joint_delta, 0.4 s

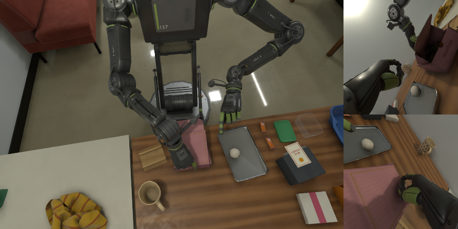R joints 57 5 -51 62 41 -76 9, 588 -6 63, -18 -12 -98, 83 52 -21, 0, tips 33 78 95, 29 110 121, 5 40 64, -10 37 59, -22 37 55. L joints 30 61 -67 125 -33 -48 69, 483 194 113, 71 8 -70, -64 48 -60, 0, tips 33 -78 94, 29 -110 121, 5 -40 64, -10 -38 59, -22 -38 54. Torso joints 421. Base. Camera 795 -14 876, -45 -3 -89, 5 100 -6

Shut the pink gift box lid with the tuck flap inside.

R501500500499500500499500t500499500i501500500m500500500r500500500l500500501 L506542513549535491488500t500500500i500500500m500500500r500500500l500500500 B500500500
